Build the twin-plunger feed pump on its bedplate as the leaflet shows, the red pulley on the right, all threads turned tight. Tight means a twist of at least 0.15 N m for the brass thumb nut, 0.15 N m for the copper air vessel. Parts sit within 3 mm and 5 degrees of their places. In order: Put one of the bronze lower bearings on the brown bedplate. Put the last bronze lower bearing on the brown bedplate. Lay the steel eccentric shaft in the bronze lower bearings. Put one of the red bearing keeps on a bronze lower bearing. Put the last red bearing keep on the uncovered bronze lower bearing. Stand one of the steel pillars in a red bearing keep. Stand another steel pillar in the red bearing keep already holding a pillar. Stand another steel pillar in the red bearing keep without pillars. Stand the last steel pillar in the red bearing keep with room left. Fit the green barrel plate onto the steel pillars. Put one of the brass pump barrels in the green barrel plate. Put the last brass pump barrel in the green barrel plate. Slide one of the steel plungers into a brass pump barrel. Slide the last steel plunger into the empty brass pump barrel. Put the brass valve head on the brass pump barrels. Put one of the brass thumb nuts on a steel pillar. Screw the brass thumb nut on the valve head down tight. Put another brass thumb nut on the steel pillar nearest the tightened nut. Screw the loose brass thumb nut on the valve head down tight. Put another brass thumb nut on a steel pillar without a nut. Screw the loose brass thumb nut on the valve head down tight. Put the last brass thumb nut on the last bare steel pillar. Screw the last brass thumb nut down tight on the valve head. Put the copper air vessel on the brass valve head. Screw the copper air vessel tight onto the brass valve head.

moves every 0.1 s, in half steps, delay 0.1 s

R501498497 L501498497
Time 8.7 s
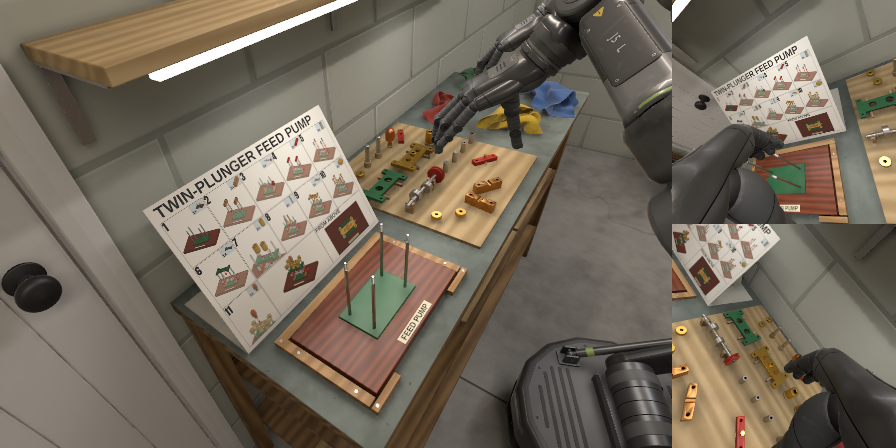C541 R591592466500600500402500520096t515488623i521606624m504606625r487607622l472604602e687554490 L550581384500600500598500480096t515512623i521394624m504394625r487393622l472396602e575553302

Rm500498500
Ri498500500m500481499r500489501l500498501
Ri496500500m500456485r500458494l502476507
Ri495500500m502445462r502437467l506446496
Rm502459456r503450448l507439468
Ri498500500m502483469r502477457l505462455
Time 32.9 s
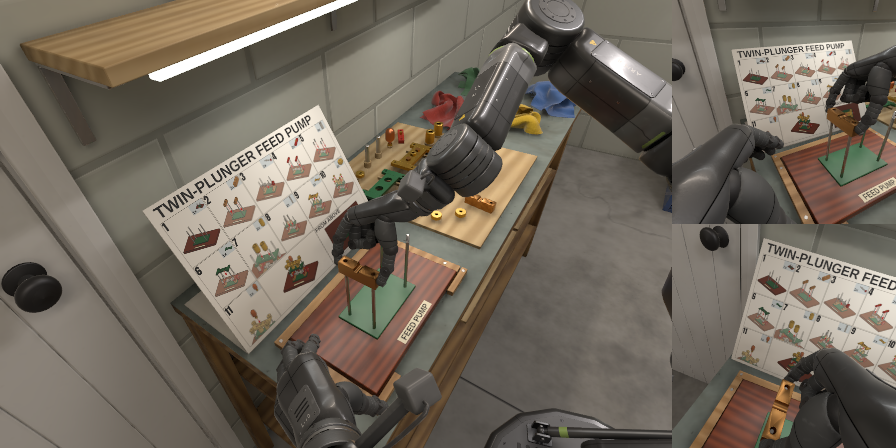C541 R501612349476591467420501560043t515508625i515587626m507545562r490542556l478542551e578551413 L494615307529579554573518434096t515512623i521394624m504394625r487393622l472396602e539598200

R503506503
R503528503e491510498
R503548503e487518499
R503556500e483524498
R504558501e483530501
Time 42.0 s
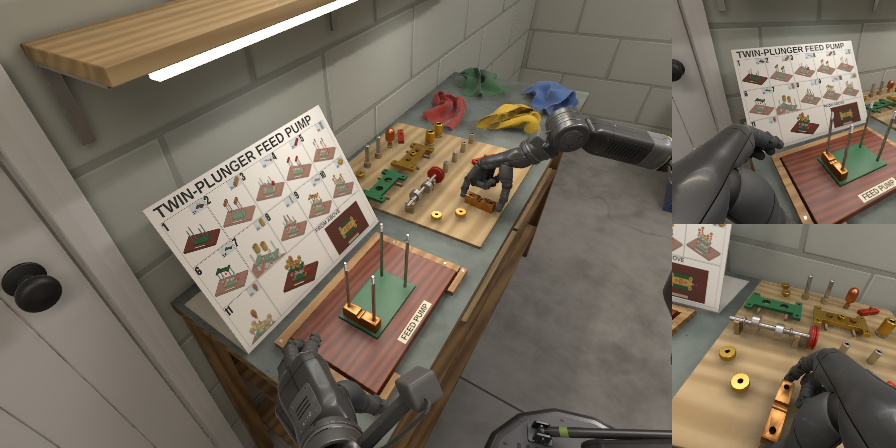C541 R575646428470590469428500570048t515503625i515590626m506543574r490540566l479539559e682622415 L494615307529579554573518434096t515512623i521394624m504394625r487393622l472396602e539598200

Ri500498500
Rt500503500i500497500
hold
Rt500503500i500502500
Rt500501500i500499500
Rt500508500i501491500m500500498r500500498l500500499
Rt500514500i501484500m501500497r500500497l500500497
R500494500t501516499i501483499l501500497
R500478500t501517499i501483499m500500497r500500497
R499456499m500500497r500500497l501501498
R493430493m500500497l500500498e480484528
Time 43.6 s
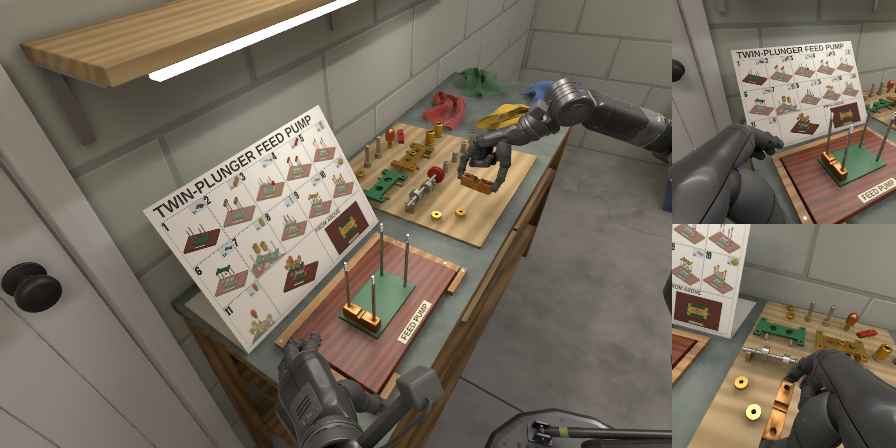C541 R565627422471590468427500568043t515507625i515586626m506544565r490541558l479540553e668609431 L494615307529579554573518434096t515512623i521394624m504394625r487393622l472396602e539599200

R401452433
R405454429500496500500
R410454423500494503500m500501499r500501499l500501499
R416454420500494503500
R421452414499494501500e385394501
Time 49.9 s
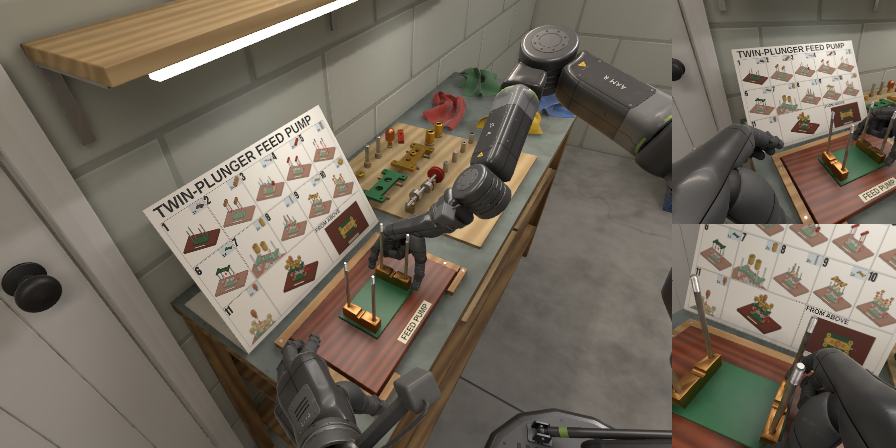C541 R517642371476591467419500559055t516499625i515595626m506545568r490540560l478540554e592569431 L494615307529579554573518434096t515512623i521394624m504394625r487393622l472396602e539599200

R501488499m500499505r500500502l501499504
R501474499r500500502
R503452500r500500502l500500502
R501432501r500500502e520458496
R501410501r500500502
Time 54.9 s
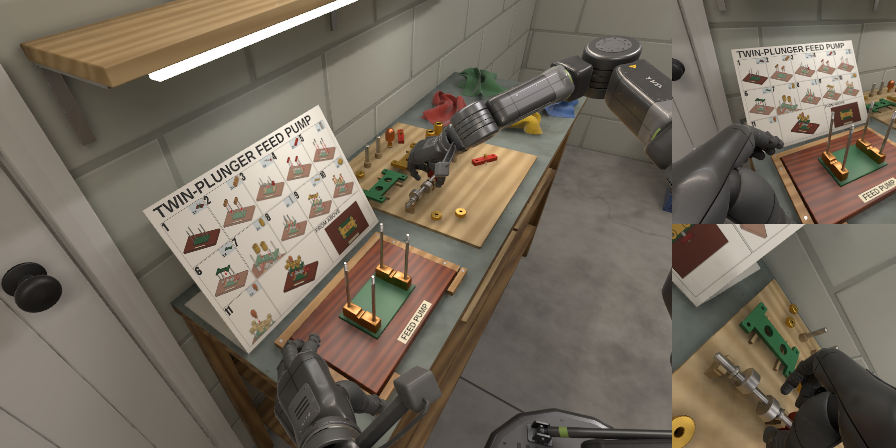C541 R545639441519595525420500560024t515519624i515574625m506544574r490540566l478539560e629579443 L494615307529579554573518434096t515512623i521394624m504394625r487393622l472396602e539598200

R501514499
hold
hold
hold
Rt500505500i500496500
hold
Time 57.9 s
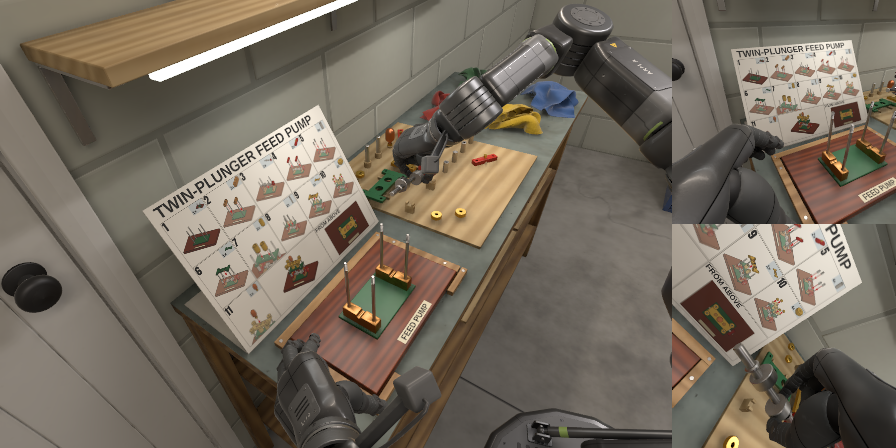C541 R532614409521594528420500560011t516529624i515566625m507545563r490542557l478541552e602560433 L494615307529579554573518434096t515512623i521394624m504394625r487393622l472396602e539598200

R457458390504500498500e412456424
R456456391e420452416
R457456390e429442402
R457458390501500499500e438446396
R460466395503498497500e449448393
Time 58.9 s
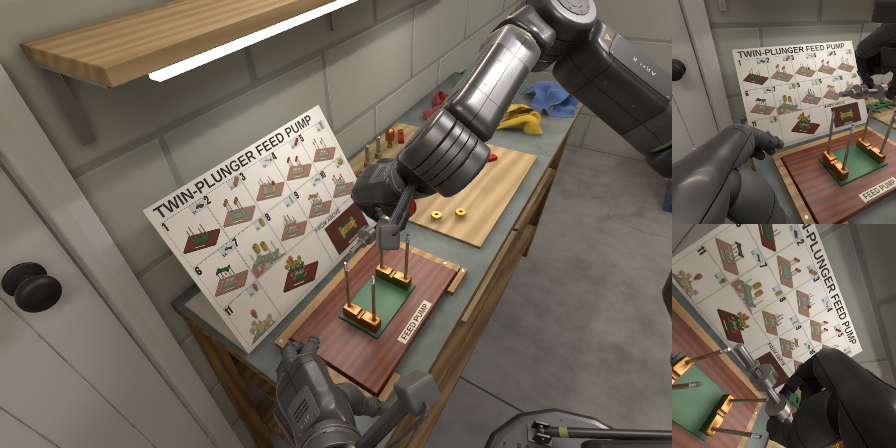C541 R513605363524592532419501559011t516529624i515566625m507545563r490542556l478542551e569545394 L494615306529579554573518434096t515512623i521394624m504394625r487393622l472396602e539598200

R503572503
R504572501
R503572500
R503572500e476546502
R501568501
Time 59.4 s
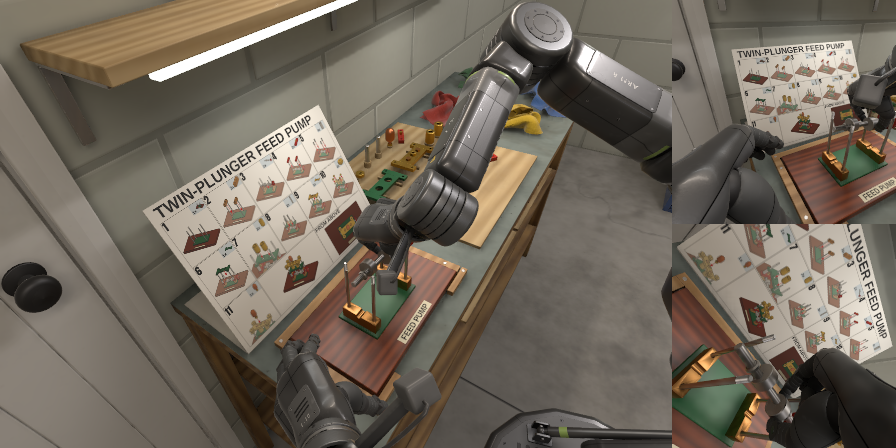C541 R513624363524592532419501559011t516529624i515566625m507545563r490542556l478542551e564554395 L494615307529579554573518434096t515512623i521394624m504394625r487393622l472396602e539598200

R501560501
R503542500
R503520500
hold
hold
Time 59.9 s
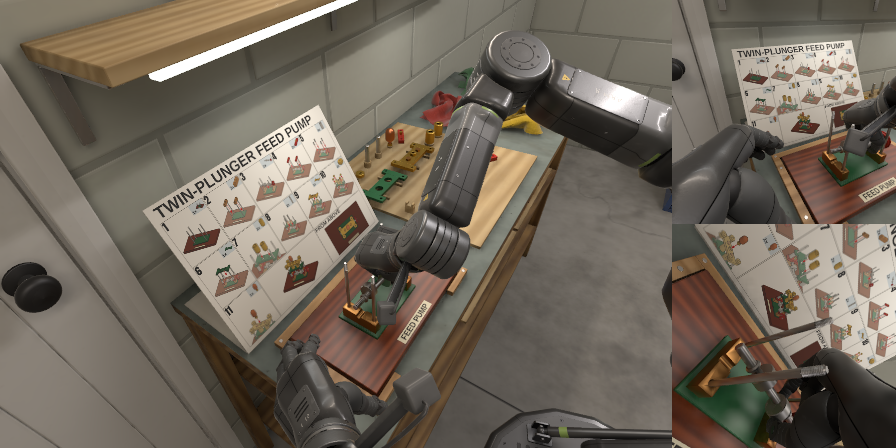C541 R513635363524592532419501559011t516529624i515566625m507545563r490542556l478542551e561560395 L494615307529579554573518434096t515512623i521394624m504394625r487393622l472396602e539598200

hold
hold
R503496503
hold
R503496503
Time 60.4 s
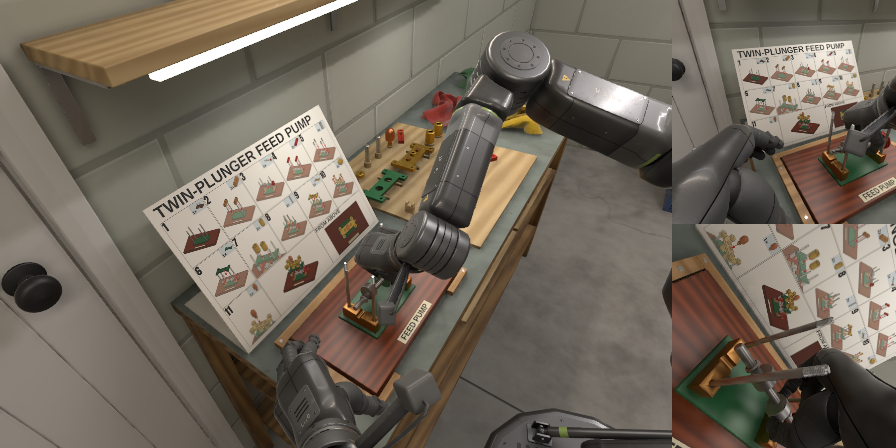C541 R513635363524592532419501559011t516529624i515566625m507545563r490542556l478542551e561560395 L494615307529579554573518434096t515512623i521394624m504394625r487393622l472396602e539598200

R503496503
hold
hold
hold
R501502501503498497500
R500508500504496493500
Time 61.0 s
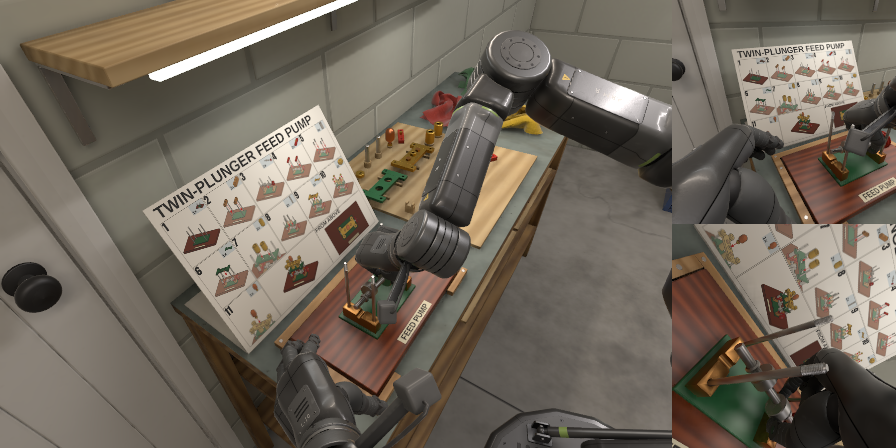C541 R513635363524592532419501559011t516529624i515566625m507545563r490542556l478542551e561559395 L494615307529579554573518434096t515512623i521394624m504394625r487393622l472396602e539598200

R500514500504496493500
R501514501501498496500
R501514501
R503514503
hold
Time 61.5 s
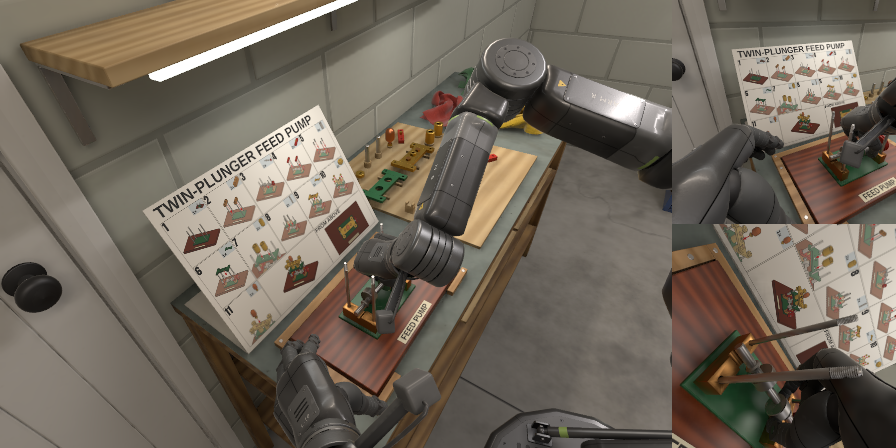C541 R513639363527590534418503557011t516529624i515566625m507545563r490542556l478542551e560562394 L494615307529579554573518434096t515512623i521394624m504394625r487393622l472396602e539598200

R501502501
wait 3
R503498500t500508498i502492498
Rt500501500i500500501
Rt500499500i500501500
Rt500498500i500501500
Rt500498500i500501499
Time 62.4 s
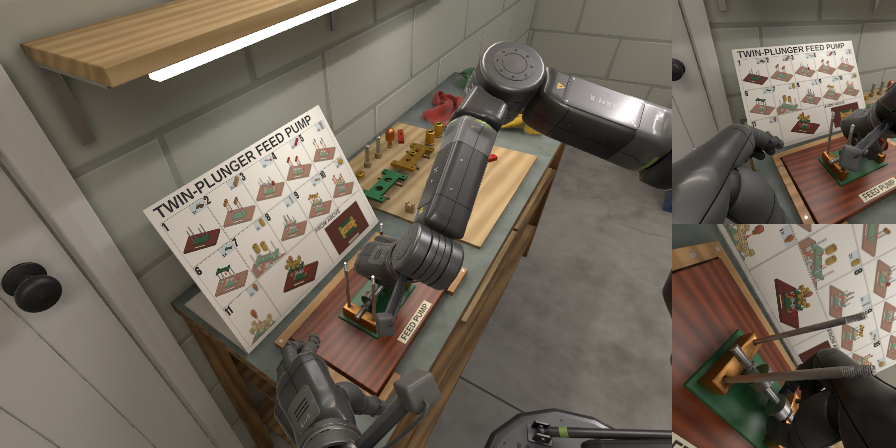C541 R513640363527590534418503557013t515528624i515568626m507545563r490542556l478542551e560563394 L494615307529579554573518434096t515512623i521394624m504394625r487393622l472396602e539598200

Rt500497500i500502500
Rt500494500i500506500m500499504r500500503l500499503
Rt500494500i500505500m500499507r500499504
Rm500498507r500498507l501498506
Rm499500506l501499503
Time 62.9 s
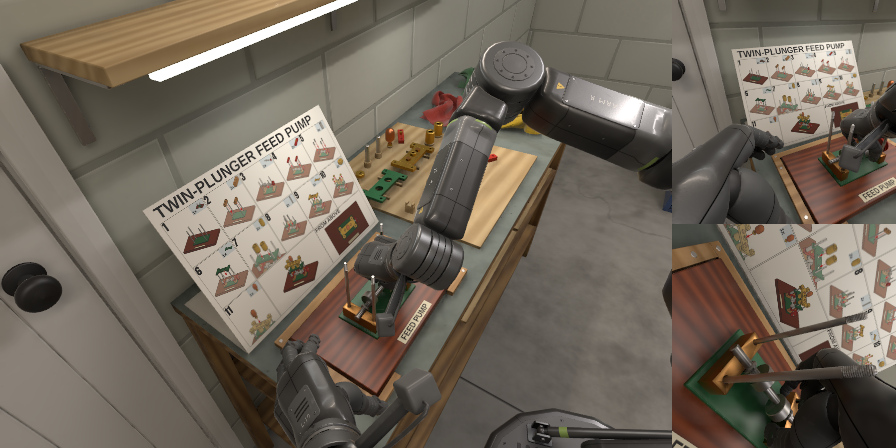C541 R513640363527590534418503557022t515521624i515573625m507543568r490542559l478541554e560563394 L494615307529579554573518434096t515512623i521394624m504394625r487393622l472396602e539598200

R503492503m499500504r500500504
R503482503m500501503r500500502l500500502
R501466501r500500502
R501448501r500500502
R501426501l501500501e515460498
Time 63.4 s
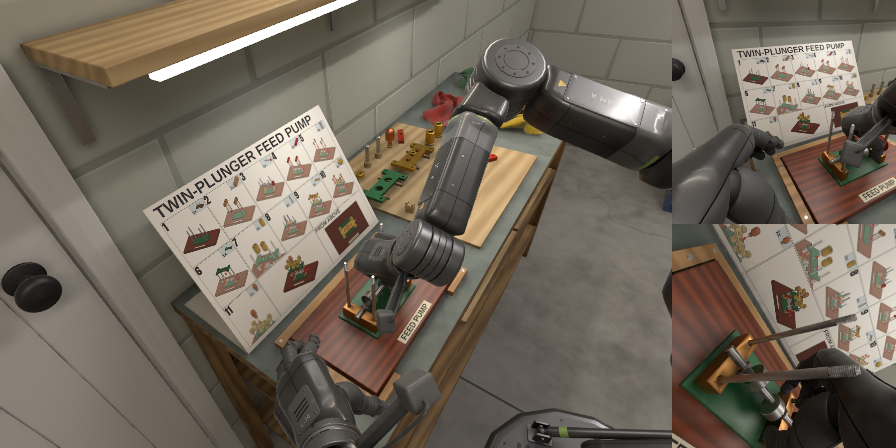C541 R513636363527590534418503557024t515520624i515574625m507544574r490540565l478540558e561560394 L494615307529579554573518434096t515512623i521394624m504394625r487393622l472396602e539598200

R503404503r500500501e526446502
R503392500
R503390500l500499501
R501404501
R503426503
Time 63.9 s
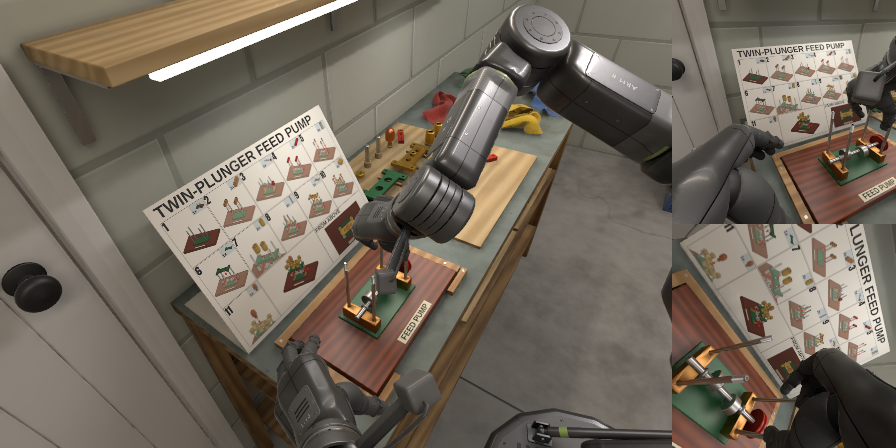C541 R513613363526590534418503557024t515520624i515574625m507544574r490540566l479539559e567548395 L494615307529579554573518434096t515512623i521394624m504394625r487393622l472396602e539598200

R503452503
R503476503
R501492501
hold
hold
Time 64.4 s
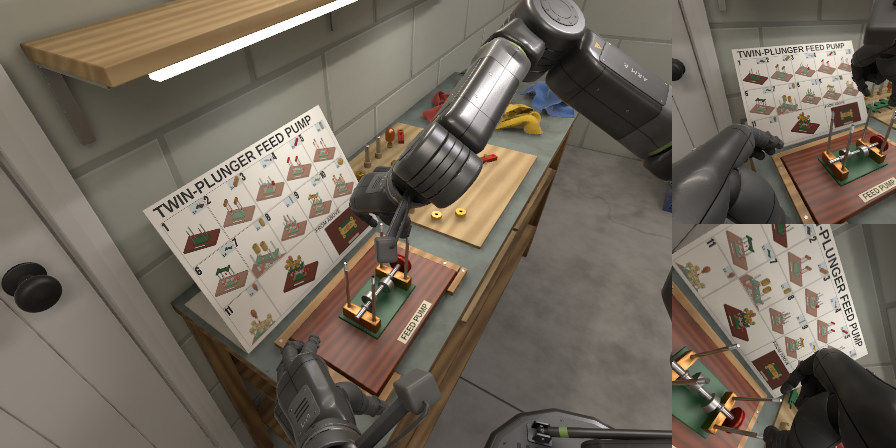C541 R512605363527590534418503557024t515520624i515574625m507544574r490540566l478539559e568546394 L494615307529579554573518434096t515512623i521394624m504394625r487393622l472396602e539599200

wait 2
R508502532497506503500t500494500i500506500e514498523
R514506565492512506500t500488500i500512500e532500554
R521508601488520510500t500484500i500516500
R526514616485522513500t500484500i500515500
R526514625485524513500i500510500
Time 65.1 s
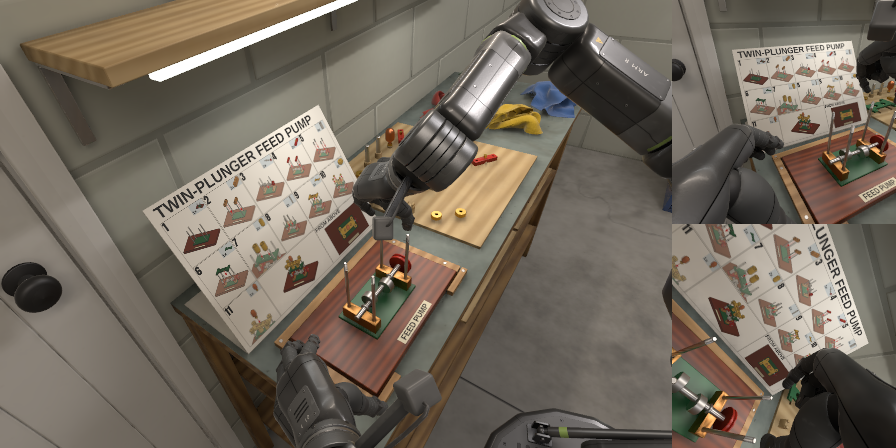C541 R514606373526592528422503563040t515509624i515585625m507544574r490540566l478539559e573546403 L494615306529579554573518434096t515512623i521394624m504394625r487393622l472396602e539598200

R525514624486524515500e572526588
R526514622486524515500e577524579
R528514623488524516500
R528514623488524516500
R526514625489524517500
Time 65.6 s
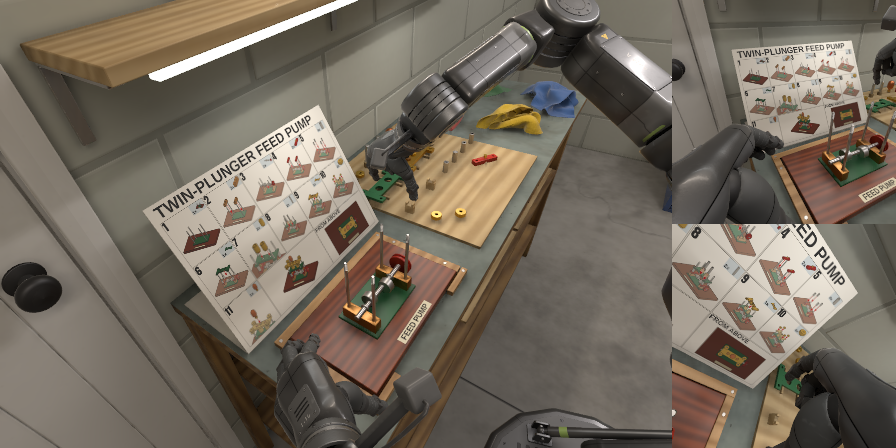C541 R520611405517598511437502578056t515498624i515595625m507544574r490540566l478539559e595555427 L494615307529579554573518434096t515512623i521394624m504394625r487393622l472396602e539598200

R526514622489524517500e579542553
R526514622491524519500e577538544
R528514623491524519500e575536537
R528514623491524519500
R528512621492524520500
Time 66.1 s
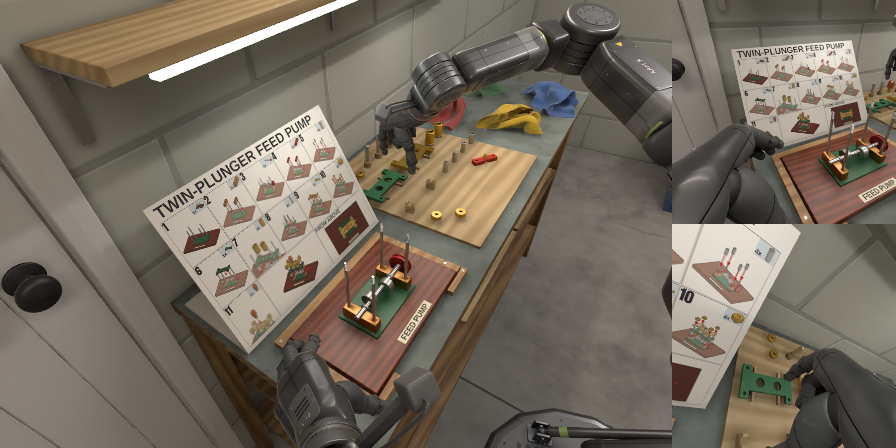C541 R526615434503600500454502589056t515498624i515595625m507544574r490540566l478539559e613565438 L494615307529579554573518434096t515512623i521394624m504394625r487393622l472396602e539598200

R529514619494524519500
R526514619495524520500
R526514619495524520500e544530511
R528514618495524520500e536526508
R529514619498526520500e534518504
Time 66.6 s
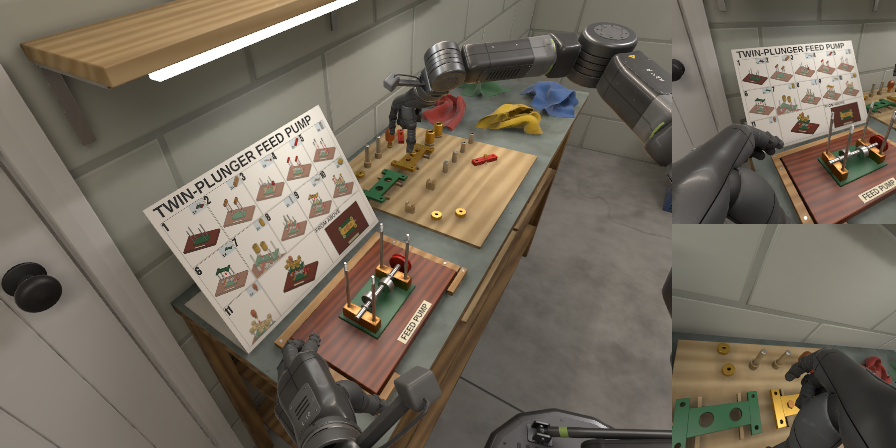C541 R531619463487599494472502596056t515498624i515595625m507544574r490540566l478539559e626573442 L494615307529579554573518434096t515512623i521394624m504394625r487393622l472396602e539598200

R528514618498526520500
R526514616499524521500
R528514618499524521500
R527516615499524521500
R526522614501526523500
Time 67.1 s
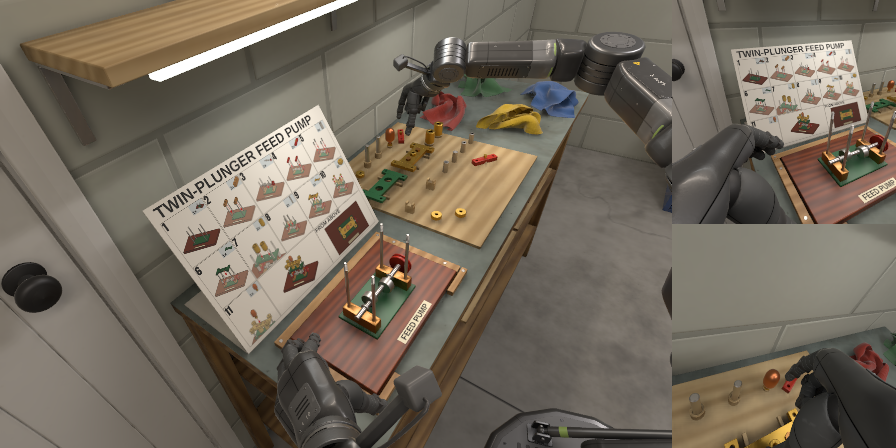C541 R537623492470595497492501600056t515498624i515595625m507544574r490540566l478539559e629578443 L494615307529579554573518434096t515512623i521394624m504394625r487393622l472396602e539598200

R524532607502526521500
R518544581504520517500
R512550555502512510500e479508499
R505552527
R503548511
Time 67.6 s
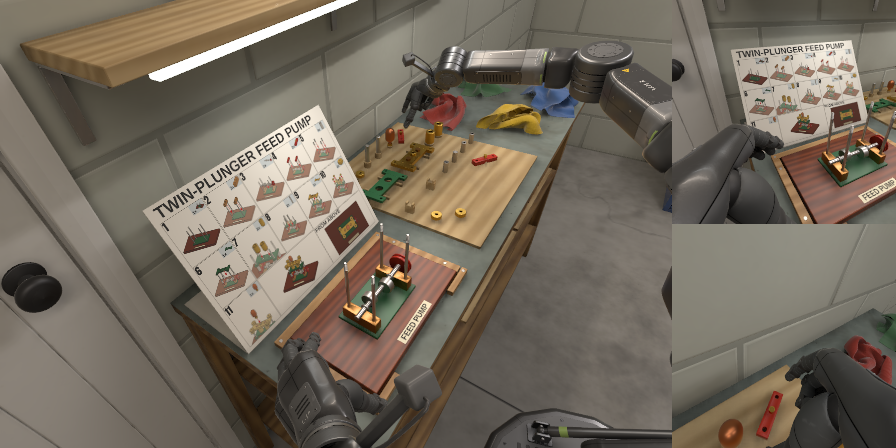C541 R541632512458591503507500600056t515498624i515595625m507544574r490540566l478539559e626581443 L494615307529579554573518434096t515512623i521394624m504394625r487393622l472396602e539598200

R501532501
R501512499
hold
hold
hold
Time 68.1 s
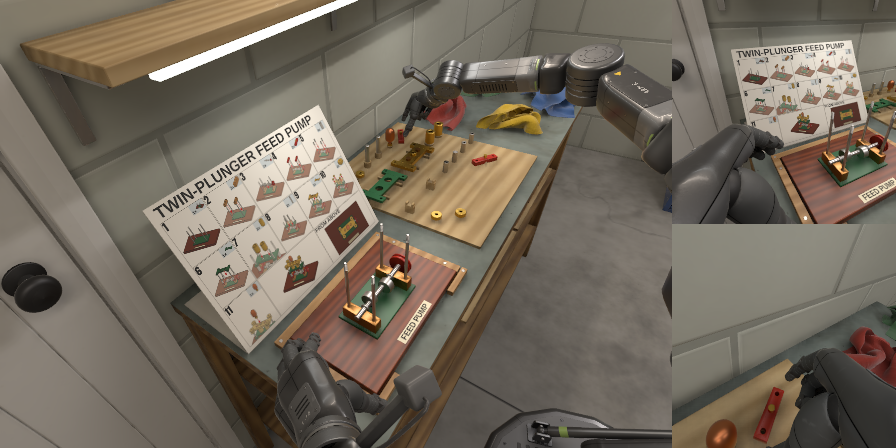C541 R541639514457590503508500600056t515498624i515595625m507544574r490540566l478539559e624582443 L494615307529579554573518434096t515512623i521394624m504394625r487393622l472396602e539598200

hold
R500496494
hold
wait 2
R492506506
R485518513501498501500
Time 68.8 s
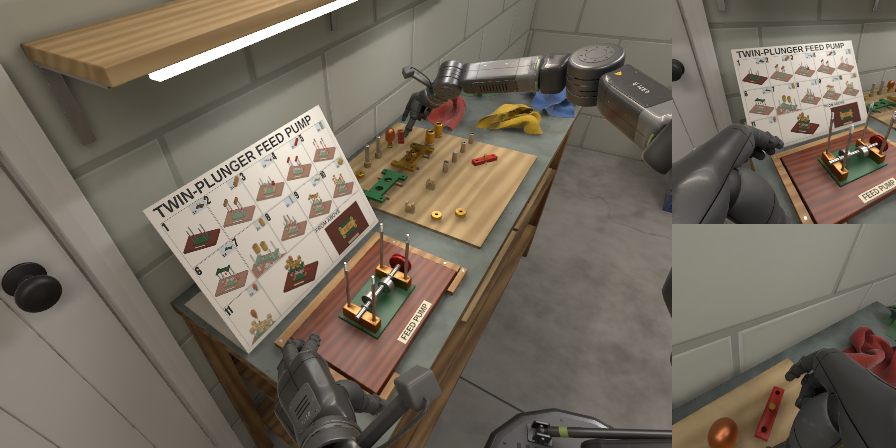C541 R541639514457590503508500600056t515498624i515595625m507544574r490540566l478539559e624582443 L494615307529579554573518434096t515512623i521394624m504394625r487393622l472396602e539598200

R486526512
R495528506
R500526500
R501524499
R501514499
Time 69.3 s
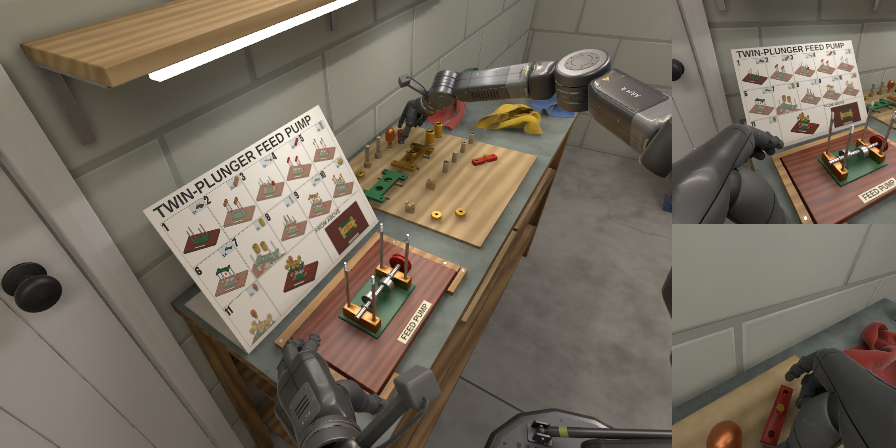C541 R539646516457590503507500600056t515498624i515595625m507544574r490540566l478539559e619585442 L494615307529579554573518434096t515512623i521394624m504394625r487393622l472396602e539598200

hold
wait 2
Rt500506500i500495500
hold
Rt500506500i500495500
Rt500506500i500495500
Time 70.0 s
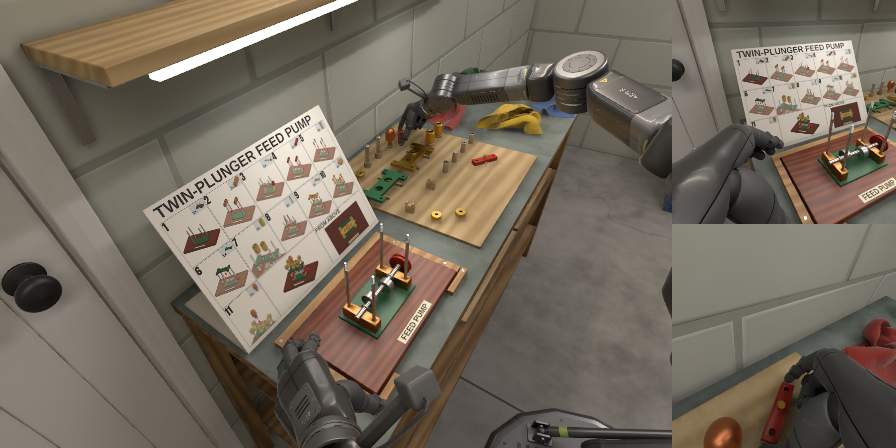C541 R539647516457590503507500600048t515504624i515591625m507544574r490540566l478539559e619585442 L494615307529579554573518434096t515512623i521394624m504394625r487393622l472396602e539598200

Rt500506500i500495500
Rt500501500i500495500
Rt500504500
Rt501511500i501490500m500500498r500500497l501501498
Rt500518500i501485500m500500497
Ri501484500m500500497r500500497l501500497
R503486497t500518499i501483499m500500497r500500497l501500498
R501470499m500500497l500500498
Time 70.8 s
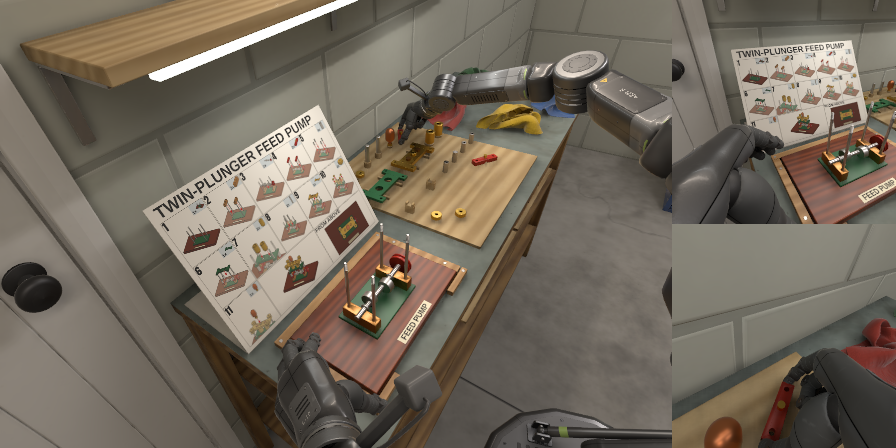C541 R539647516457590503507500600043t515507625i515587626m507544571r490540563l479539557e619585442 L494615307529579554573518434096t515512623i521394624m504394625r487393622l472396602e539598200

R501448499m500500497r500500497l500500498
R501434499m500500497r500500497l500500498
R502424491e513474501
R501412484t502517499m500500497r500501497l500501498e516472501
R497414459500496500500e533474500
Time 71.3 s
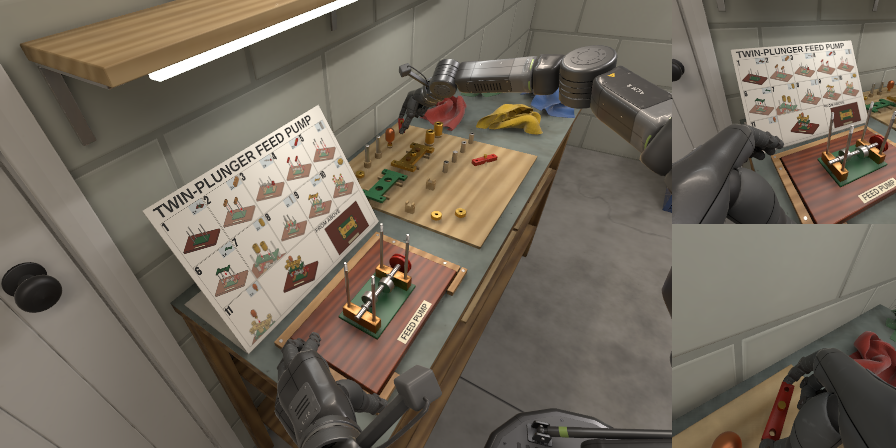C541 R539635516457590503507500600043t514508625i515587625m507544566r490540559l479540554e622580442 L494615307529579554573518434096t515512623i521394624m504394625r487393622l472396602e539598200

R493434422500488500500m500500497r500501498l500501498e551488504
R490458393500480500500e558500502
R489474379500478500500e552508499
R488478375500478500500m500501499r500501499l500501499e542510498
R486482373500478500500e534510499
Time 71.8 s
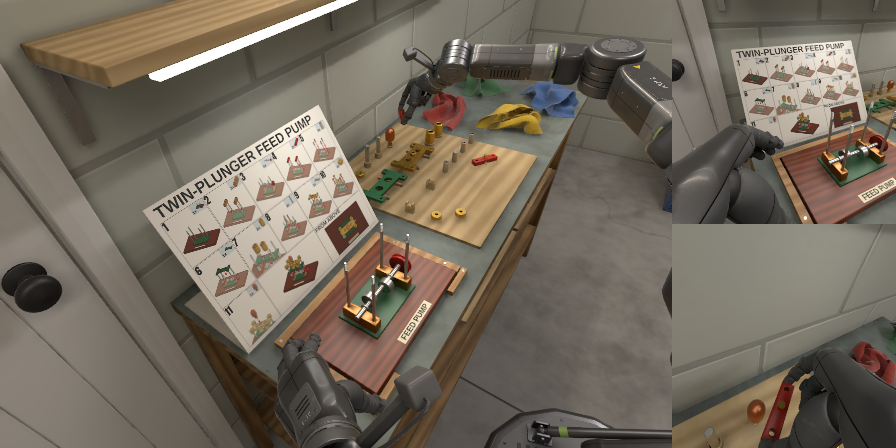C541 R537622495457590499495499600043t515507625i515587625m507544563r490541557l478541552e635580443 L494615307529579554573518434096t515512623i521394624m504394625r487393622l472396602e539598200

R485482372499476499500e525508499
R485480372497476500500e518504498
R486480370497478500500e511500500
R486480373499478501500e501498499
R483482373500478500500e492492500
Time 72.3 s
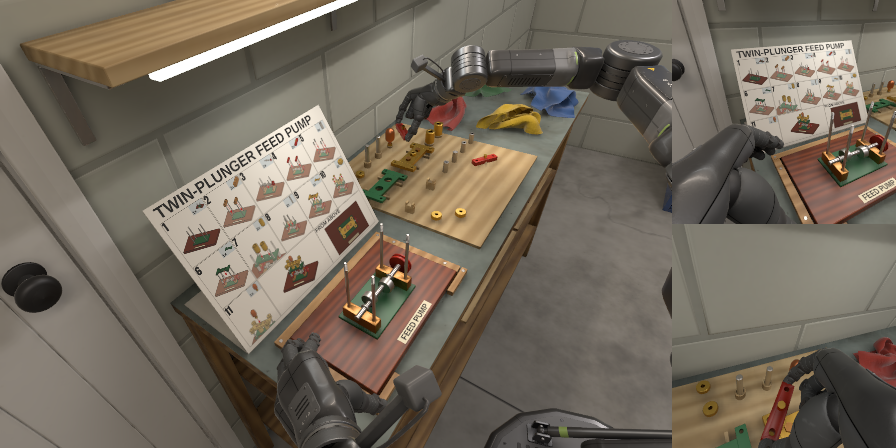C541 R534619468457590492479499598043t515507625i515587625m507545562r490542556l478542551e639581443 L494615307529579554573518434096t515512623i521394624m504394625r487393622l472396602e539598200

R479482375499478499500e483486501
R478480374499478499500e473480500
R476482375499478499500e467476500
R474480375500476500500e459470497
R472480377500476500500e450466495
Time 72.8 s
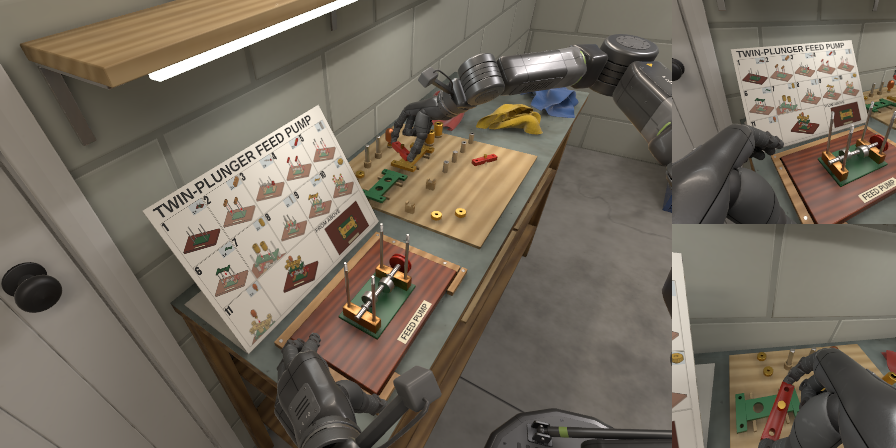C541 R528614435460590484461499592043t515507625i515587625m507545562r490542556l478542551e632576442 L494615307529579554573518434096t515512623i521394624m504394625r487393622l472396602e539598200

R471480378500478500500e442464493
R471480378497478500500e437462488
R467480380497478500500e429460483
R465480378500478500500e421456476
R462480378500478500500e417454470
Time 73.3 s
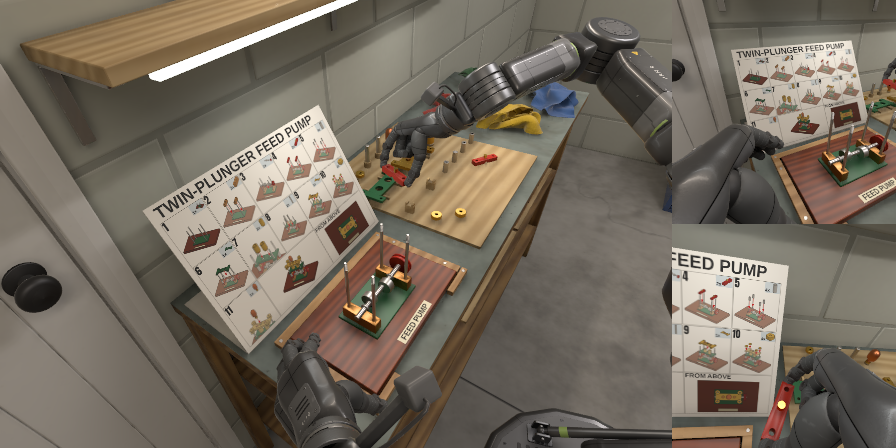C541 R520610406464590476444500583043t515507625i515587625m507545562r490542556l478542551e616566439 L494615307529579554573518434096t515512623i521394624m504394625r487393622l472396602e539598200

R461480380500478500500
R460480381499478501500
R461480383499478501500
R461482383499478501500e419464447
R460480384500480500500
